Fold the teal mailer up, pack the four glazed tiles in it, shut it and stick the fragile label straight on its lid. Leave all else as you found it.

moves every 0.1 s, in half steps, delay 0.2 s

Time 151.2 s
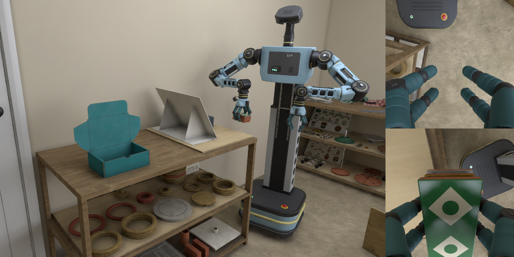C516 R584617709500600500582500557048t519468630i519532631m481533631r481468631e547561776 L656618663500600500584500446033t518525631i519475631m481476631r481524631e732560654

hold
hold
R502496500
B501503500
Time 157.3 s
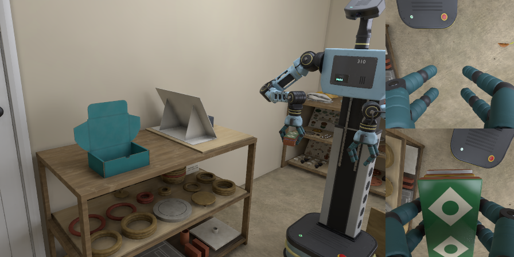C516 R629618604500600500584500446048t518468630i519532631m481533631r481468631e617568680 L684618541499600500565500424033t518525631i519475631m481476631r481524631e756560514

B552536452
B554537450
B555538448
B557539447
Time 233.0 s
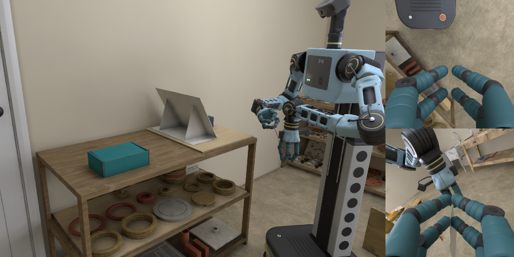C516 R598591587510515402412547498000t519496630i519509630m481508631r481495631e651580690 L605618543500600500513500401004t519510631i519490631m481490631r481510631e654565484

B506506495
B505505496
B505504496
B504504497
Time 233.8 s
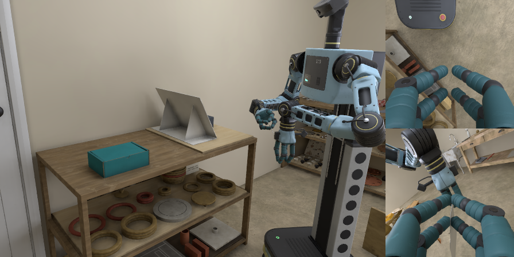C516 R594591584508515401412547500000t519496630i519509630m481508631r481495631e649580686 L600618540500600500511500401004t519510631i519490631m481490631r481510631e647565480

B501501499
B503502498
B504503497
B504504497
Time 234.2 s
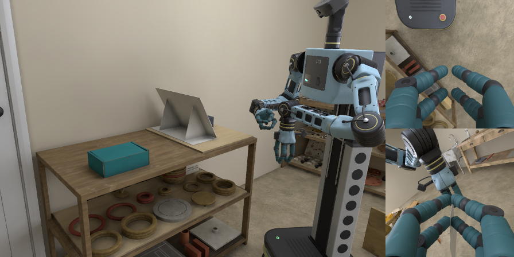C516 R594591584508515401412547500000t519496630i519509630m481508631r481495631e649580686 L600618540500600500511500401004t519510631i519490631m481490631r481510631e646565480

B505505496
B506506495
B507507495
B507507495
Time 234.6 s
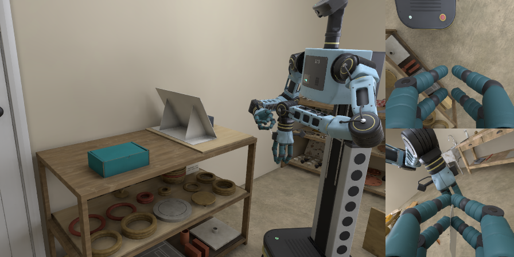C516 R592591583507515401412547501000t519496630i519509630m481508631r481495631e648580684 L597618539500600500510500400004t519510631i519490631m481490631r481510631e643565478

Ri500497499 B508507494
B508507494
B507507494
B507507494
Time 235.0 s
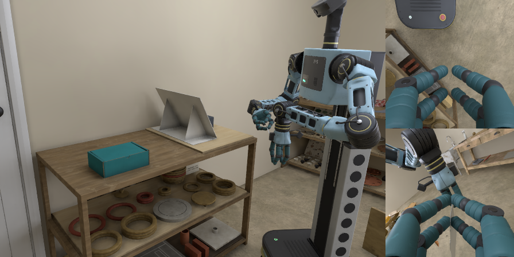C516 R589591580505515401412547503000t519496630i519509630m481508631r481495631e647580681 L593618537500600500508500400004t519510631i519490631m481490631r481510631e639565475

B507507494
B507507495
B506506496
B505505496
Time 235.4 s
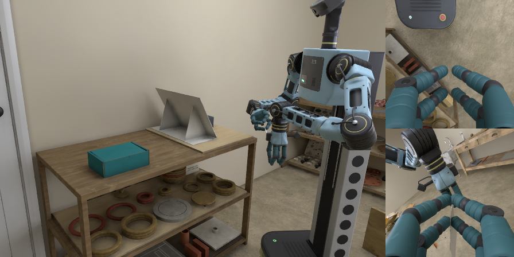C516 R586591579503515401412547504000t519496630i519509630m481508631r481495631e646580678 L590618535500600500506500400004t519510631i519490631m481490631r481510631e634565472

B504504497
B503503497
B502502498
hold
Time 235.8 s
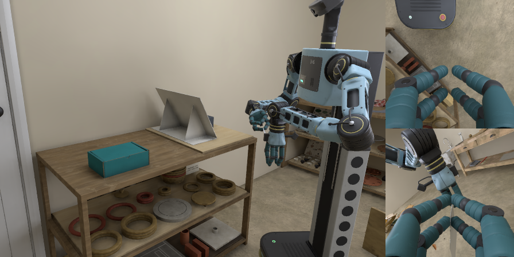C516 R584591577502515401412547505000t519496630i519509630m481508631r481495631e645580676 L587618533500600500505500400004t519510631i519490631m481490631r481510631e631565470

hold
B501501499
B503502498
B504503497
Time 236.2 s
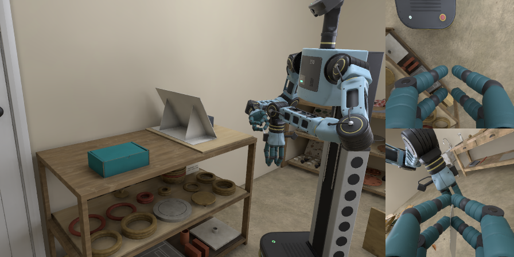C516 R583591577502515401412547505000t519496630i519509630m481508631r481495631e645580675 L587618533500600500505500400004t519510631i519490631m481490631r481510631e630565470

B504504497
B505505496
B506506496
B507506495
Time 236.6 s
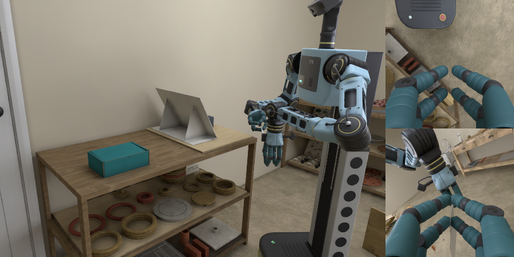C516 R582591576501515401412547506000t519496630i519509630m481508631r481495631e644580674 L585618532500600500504500400004t519510631i519490631m481490631r481510631e628565469

B507507495
B507507494
B507507494
B508507494
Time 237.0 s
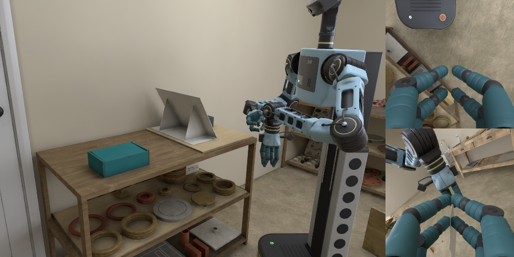C516 R579591574500515401412547508000t519496630i519509630m481508631r481495631e643580672 L581618530500600500503500400004t519510631i519490631m481490631r481510631e623565467

B508507494
B507507494
B506507495
B506506496
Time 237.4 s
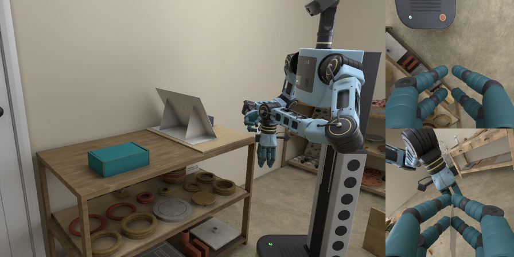C516 R576591573498515401412547509000t519496630i519509630m481508631r481495631e641580669 L577618529500600500501500400004t519510631i519490631m481490631r481510631e618565464

B505505496
B504504496
B504503497
B503502498
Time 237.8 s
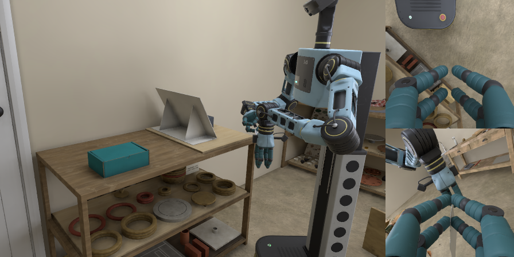C516 R574591571497515401412547510000t519496630i519509630m481508631r481495631e640580666 L575618527500600500500500400004t519510631i519490631m481490631r481510631e614565462

hold
hold
B500501500
hold
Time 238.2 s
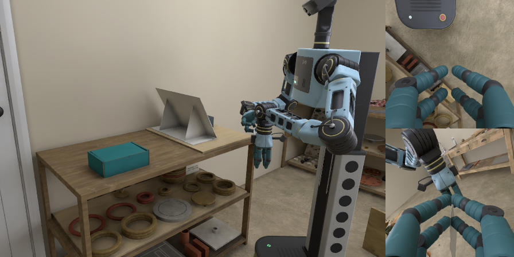C516 R572591571496515401413547511000t519496630i519509630m481508631r481495631e640580665 L573618527500600500499500400004t519510631i519490631m481490631r481510631e612565461

B501501499
B502501499
B502502498
B502502498
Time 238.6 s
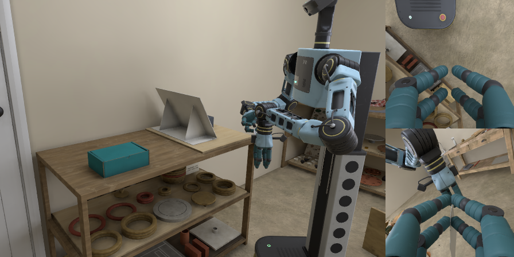C516 R572591571496515401413547511000t519496630i519509630m481508631r481495631e640580665 L573618526500600500499500400004t519510631i519490631m481490631r481510631e612565461

B503503498
B503503498
B503503498
B504503497
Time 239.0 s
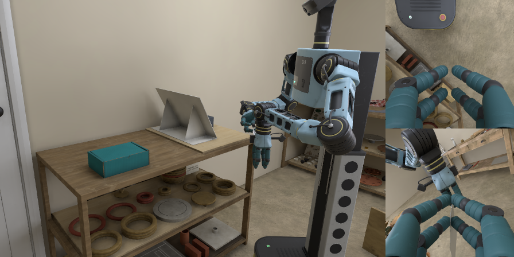C516 R571591570495515401413547511000t519496630i519509630m481508631r481495631e639580664 L572618526500600500498500400004t519510631i519490631m481490631r481510631e610565460

B504504497
B504504496
B505505496
B506505496
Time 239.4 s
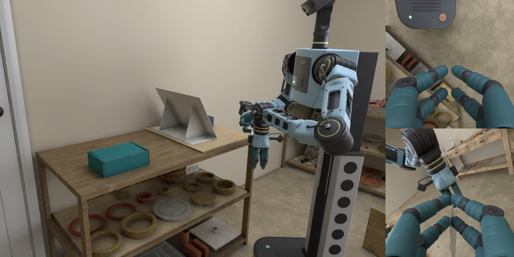C516 R569591569495515401413547512000t519496630i519509630m481508631r481495631e638580663 L570618525500600500497500400004t519510631i519490631m481490631r481510631e608565459

B506505496
B506505496
B506506495
B506507495
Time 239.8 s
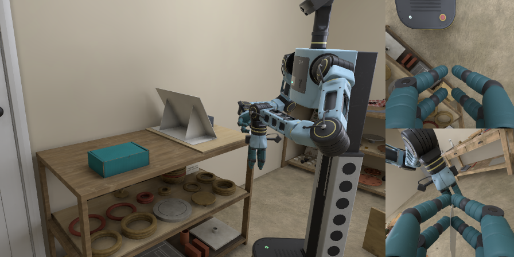C516 R567591568493515401413547513000t519496630i519509630m481508631r481495631e637580661 L567618524500600500496500400004t519510631i519490631m481490631r481510631e604565458

B506507495
B507507494
B508507494
B508507494
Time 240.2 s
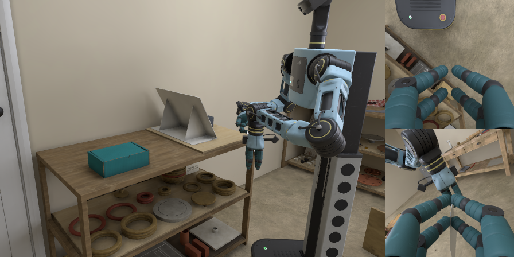C516 R565591566492515402413547515000t519496630i519509630m481508631r481495631e636580658 L563618522500600500495500400004t519510631i519490631m481490631r481510631e600565455

B508507494
B508508493
B509509493
B509509493
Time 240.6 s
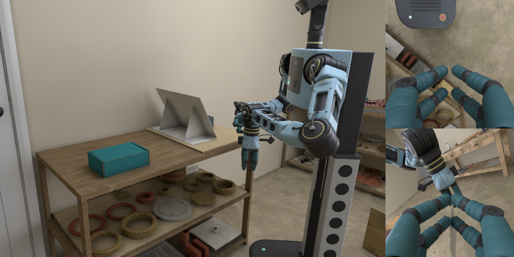C516 R561591565490515402413547516000t519496630i519509630m481508631r481495631e634580656 L559618521500600500493500400004t519510631i519490631m481490631r481510631e595565453

B509509493
B509509493
B510509493
B510509492
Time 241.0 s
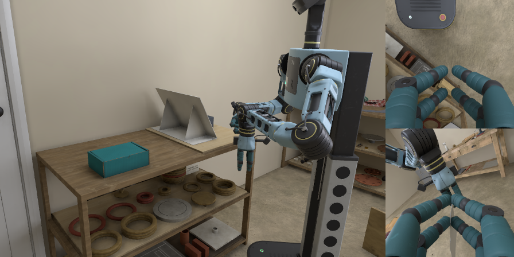C516 R557591563488515402414547518000t519496630i519509630m481508631r481495631e632580652 L554618519500600500491500400004t519510631i519490631m481490631r481510631e588565451

B510510492
B511510492
B511510492
B511511491
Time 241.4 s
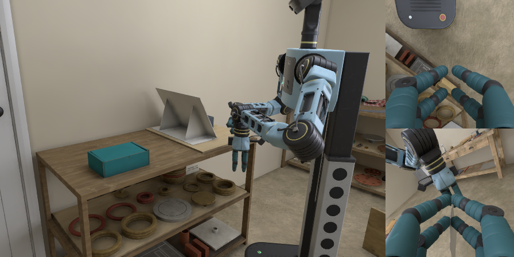C516 R552591561486515402414547520000t519496630i519509630m481508631r481495631e630580649 L549618517500600500488500401004t519510631i519490631m481490631r481510631e581565448

B511511491
B511511491
B511511491
B512511491
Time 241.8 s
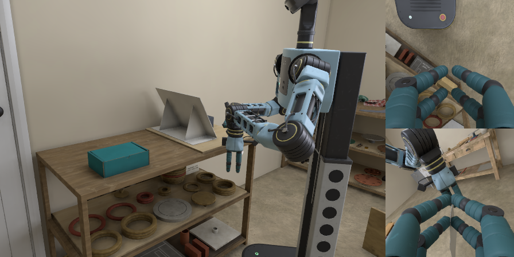C516 R547591559483515403415547522000t519496630i519509630m481508631r481495631e627580645 L542618515500600500486500401004t519510631i519490631m481490631r481510631e573565446

B512511491
B512511491
B512512490
B513512490
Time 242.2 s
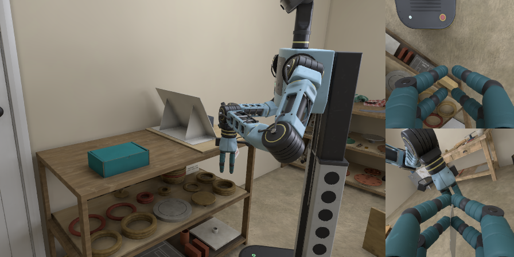C516 R542591557480515403415547525000t519496630i519509630m481508631r481495631e624580641 L536618514500600500483500401004t519510631i519490631m481490631r481510631e565565443

B513512490
B513512491
B512512490
B512512490
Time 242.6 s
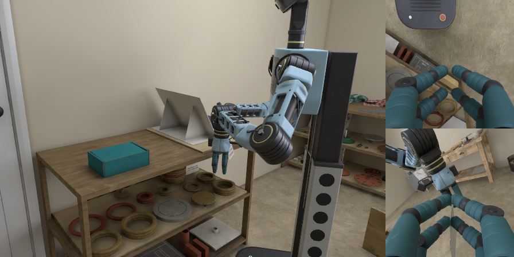C516 R536591555478515404416547527000t519496630i519509630m481508631r481495631e620580636 L529618512500600500480500402004t519510631i519490631m481490631r481510631e556565441

B513512490
B513513490
B513513490
B513512490
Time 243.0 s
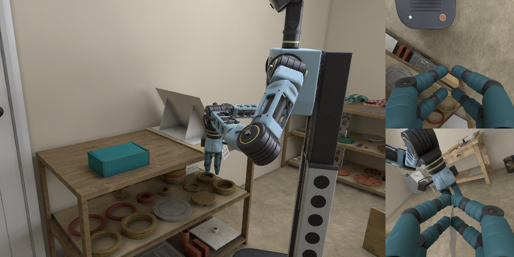C516 R531591554475515404417547529000t519496630i519509630m481508631r481495631e617580632 L523618511500600500478500403004t519510631i519490631m481490631r481510631e547565438

B514512490
B513513490
B513513490
B513512489
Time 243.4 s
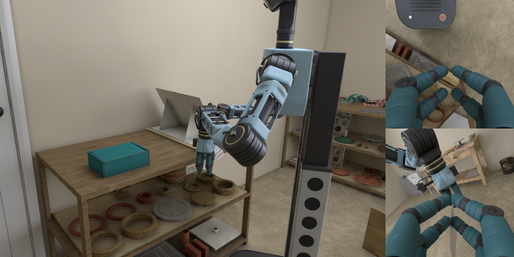C516 R524591552472515405418547532000t519496630i519509630m481508631r481495631e613580628 L514618509500600500474500403004t519510631i519490631m481490631r481510631e537565436

B514512489
B513513490
B513513490
B513512490
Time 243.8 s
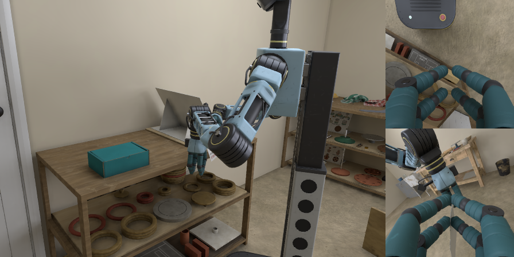C516 R519591551469515406419547534000t519496630i519509630m481508631r481495631e609580623 L507618508500600500472500404004t519510631i519490631m481490631r481510631e527565434

B513512490
B513513490
B513513490
B513512490
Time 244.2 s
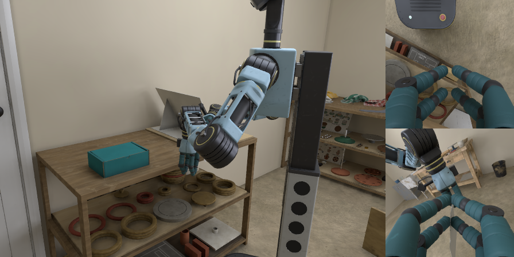C516 R512591549466515407420547537000t519496630i519509630m481508631r481495631e605580619 L499618507500600500469500405004t519510631i519490631m481490631r481510631e517565433

B513512490
B513512490
B513512490
B512512490
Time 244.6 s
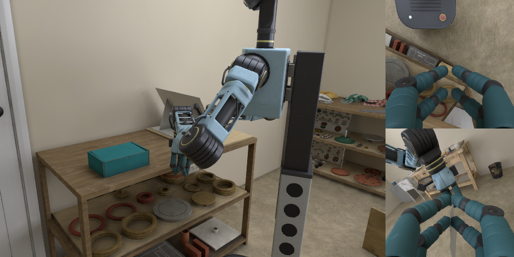C516 R505591548463515408421547539000t519496630i519509630m481508631r481495631e601580615 L491618506500600500466500406004t519510631i519490631m481490631r481510631e508565432

B512512490
B512511491
B512511491
B512511491
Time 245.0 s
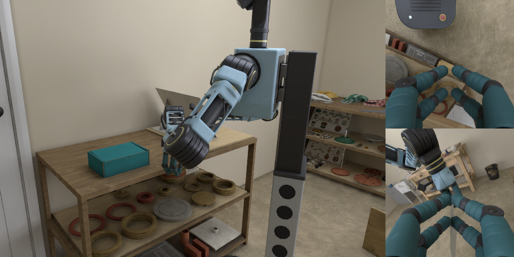C516 R500591547461515409422547542000t519496630i519509630m481508631r481495631e597580612 L484618506500600500463500407004t519510631i519490631m481490631r481510631e498565431

B512512491
B512511491
B511511491
B511511491
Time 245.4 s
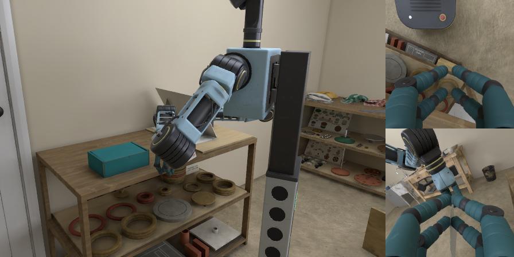C516 R494591547458515410423547544000t519496630i519509630m481508631r481495631e593580608 L477618506500600500460500408004t519510631i519490631m481490631r481510631e489565430

B511510491
B511510492
B511510492
B510510492
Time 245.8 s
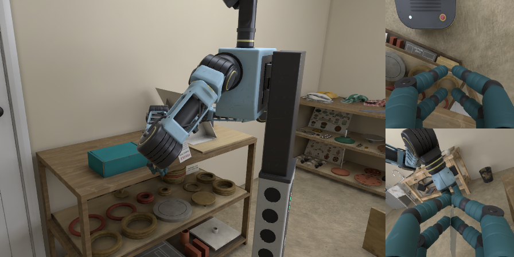C516 R488591546456515412425547546000t519496630i519509630m481508631r481495631e589580605 L471618506500600500458500409004t519510631i519490631m481490631r481510631e481565430

B510509492
B510509493
B510509493
B509509493
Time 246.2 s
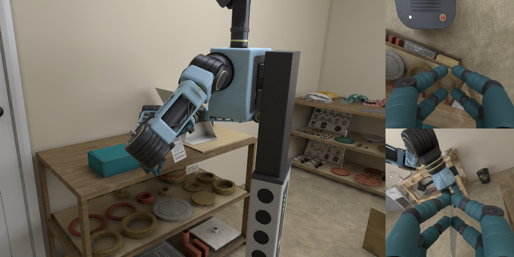C516 R483591546454515413426547548000t519496630i519509630m481508631r481495631e585580603 L465618506500600500456500410004t519510631i519490631m481490631r481510631e473565430

B509509493
B508509493
B508508493
B508507494
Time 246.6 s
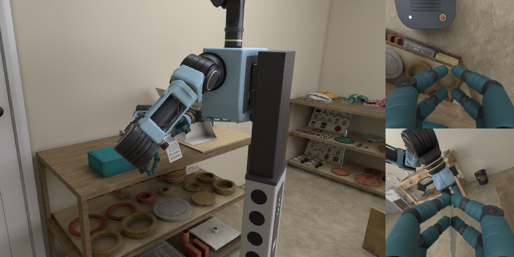C516 R479591546452515414427547549000t519496630i519509630m481508631r481495631e582580600 L460618506500600500454500411004t519510631i519490631m481490631r481510631e466565430

B508507494
B507507494
B507507494
B507507495
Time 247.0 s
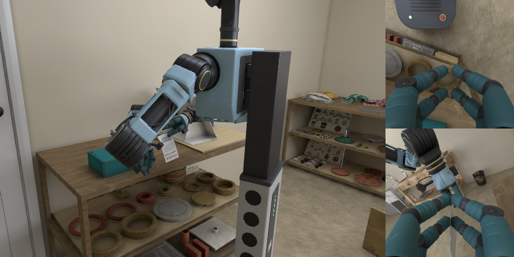C516 R475591546450515415428547550000t519496630i519509630m481508631r481495631e579580598 L455618506500600500452500412004t519510631i519490631m481490631r481510631e460565430

B507507495
B506506495
B506505495
B505505496
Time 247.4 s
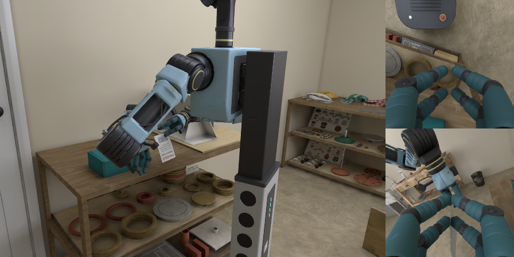C516 R472591546449515415429547552000t519496630i519509630m481508631r481495631e577580596 L451618507500600500451500413004t519510631i519490631m481490631r481510631e454565430

B505505496
B505505496
B505504497
B504504497
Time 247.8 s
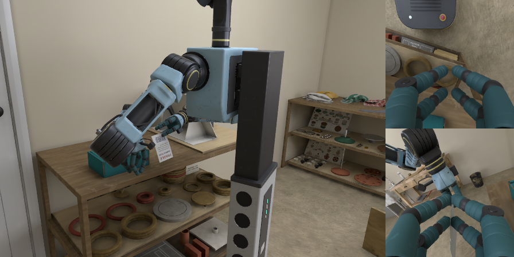C516 R469591546448515416429547553000t519496630i519509630m481508631r481495631e575580595 L448618507500600500450500414004t519510631i519490631m481490631r481510631e450565431

B503503497
B503503497
B503503498
B503503498
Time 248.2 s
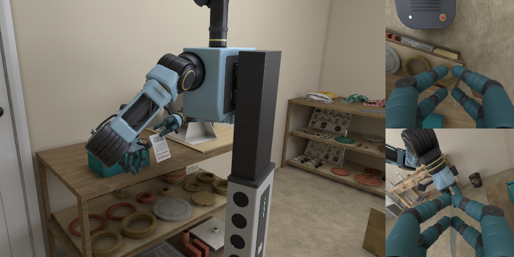C516 R467591546447515417430547553000t519496630i519509630m481508631r481495631e573580594 L446618507500600500449500414004t519510631i519490631m481490631r481510631e447565431

hold
B502502499
hold
B501501499
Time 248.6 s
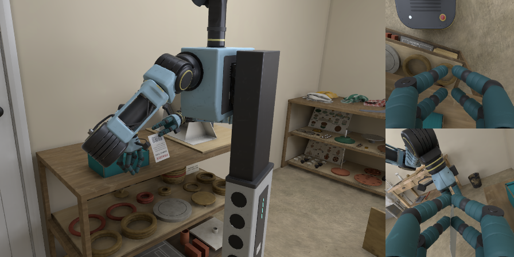C516 R466591546447515417430547553000t519496630i519509630m481508631r481495631e572580594 L444618507500600500449500414004t519510631i519490631m481490631r481510631e445565431

hold
hold
hold
R483490512499504498500
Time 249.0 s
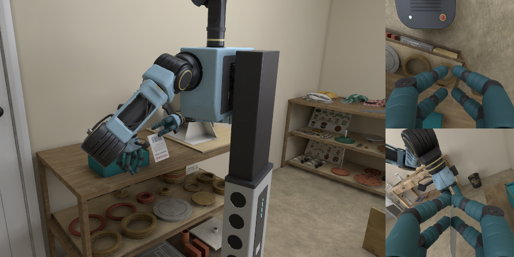C516 R466591546447515417430547554000t519496630i519509630m481508631r481495631e572580593 L444618507500600500448500414004t519510631i519490631m481490631r481510631e444565431

R459482525497508497500
R430472543495514495500
R413468554494516492500
R403472561494518492500
R399482562494516492500
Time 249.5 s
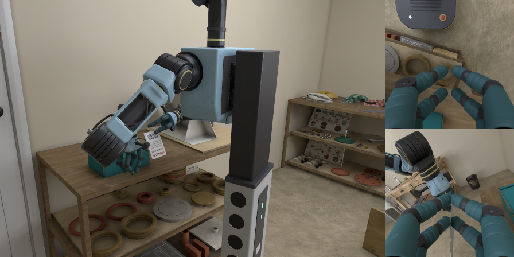C516 R461589548445515418432549555000t519496630i519509630m481508631r481495631e567581594 L444618507500600500448500414004t519510631i519490631m481490631r481510631e444565431

R397494564495514495500
R397508564495512495500 L500498502500498500500
R401528561497512497500 L484488517500486500500
R411544555497510497500 L465478535500472500500
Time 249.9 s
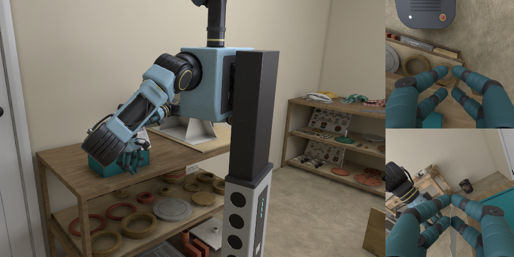C516 R442585561438514423440555559000t519496630i519509630m481508631r481495631e553583597 L444618507500600500448500414004t519510631i519490631m481490631r481510631e444565431

R439552539499508498500 L443464557500454500500
R465552525 L428456571500442500500
R478544522504504501500 L420448580500434500500e458502593
R478538526505502503500 L421448584504430501500e448480588
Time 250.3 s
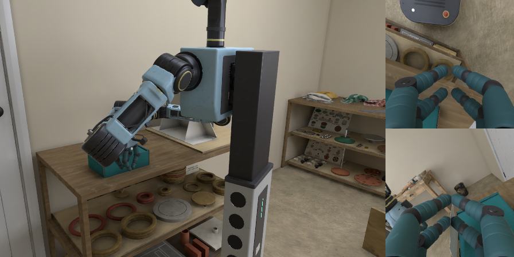C516 R427590569434513426444557560000t519496630i519509630m481508631r481495631e538583596 L440615511500600500457500410004t519510631i519490631m481490631r481510631e443568437

R477532529507502504500 L436458590515426506500e460482573
R477532527507502506500 L457474597528424511500
R483532521509500506500 L489494598545424519500
R486534517511500507500 L515508600558424526500
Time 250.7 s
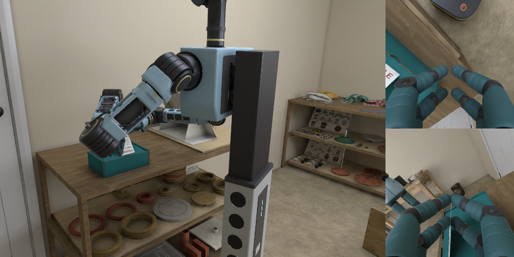C516 R422598574433514427444556561000t519496630i519509630m481508631r481495631e532582595 L426607525500600500496500400004t519510631i519490631m481490631r481510631e436567452

R489534512510500509500 L532524600565426530500e570564508
R494532509510502509500 L532534598565432530500e581568513
R497526505510502509500 L520542581550450524500
R500518502510502509500 L505544559533470516500
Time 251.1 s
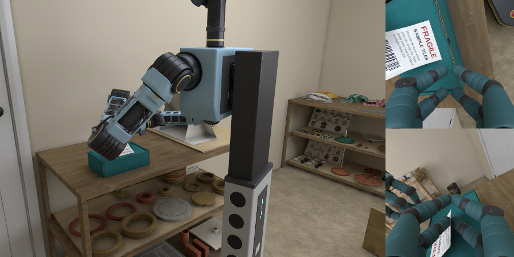C516 R418604578433515428442550564000t519496630i519509630m481508631r481495631e527581595 L424607545481595526543532415004t519510631i519490631m481489631r481510631e441573457

L496544534
R502504499505500503500 L494540517
L498532508
L501524502
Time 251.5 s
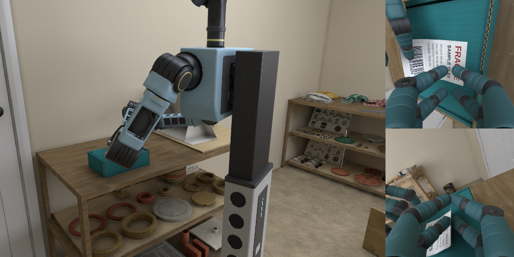C516 R418608579431515429440543567000t519496630i519509630m481508631r481495631e526581593 L425614558464585540556553437004t519510631i519490631m481489631r481510631e450580460

L505514495501500502500
L509510490t500502501
R500500500 L506508493501500502500r500504501
L500506498503502503500t500506502r500506502
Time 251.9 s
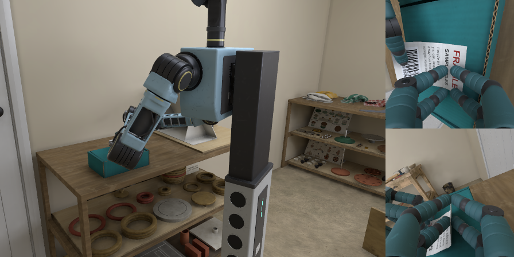C516 R418608579431516429439542568000t519496630i519509630m481508631r481495631e526581593 L425618558463584541556555438001t519507630i519490631m481489631r481507630e452581460

L495506505503502503500r500507502
L492506508503500503500t499508503r500508503
L489506512503500505500r500508503
L487508513503500505500t500508503r500508503
